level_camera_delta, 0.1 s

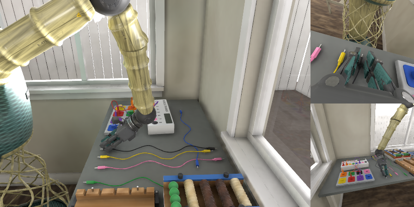R -222 543 776, -77 64 0, 0 0 100, 21. Camera 574, -1 41 91, 100 2 0

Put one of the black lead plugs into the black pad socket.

R501502500500500499479
